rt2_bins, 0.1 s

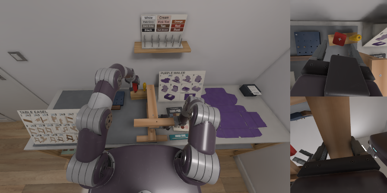R 358 -56 156, -2 100 0, -100 -2 5, 70. L 669 75 254, 47 -8 -88, -18 -98 0, 72. Base. Head -1 53. Camera 18 -2 925, 60 -1 -80, -2 -100 0

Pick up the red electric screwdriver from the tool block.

0 128 128 128 128 128 128 93 128 128 128 128 128 128 58 128 128 128 128 128
